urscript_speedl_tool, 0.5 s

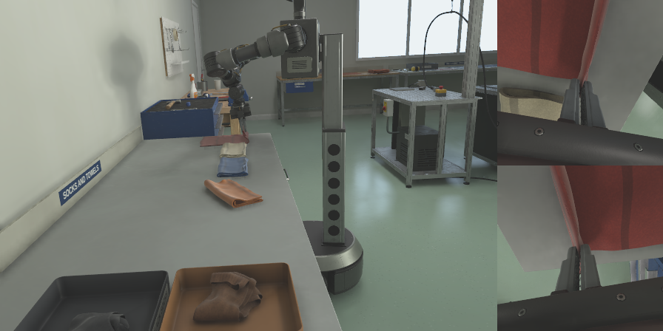R -52 431 2424, 14 99 0, -99 14 -2, 4. L -48 425 2227, 14 99 0, 99 -14 2, 5. Base. Camera 1321, -1 27 96, 100 5 0

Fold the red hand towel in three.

speedl(in_tool([0.001, 0.069, 0.019, 0.18, 0.00, 0.00]), a=5) # right
rq_move(255) # right
speedl(in_tool([0.001, -0.071, 0.022, -0.18, 0.00, 0.00]), a=5) # left
rq_move(255) # left
set_base([0.000, 0.000, 0.000])
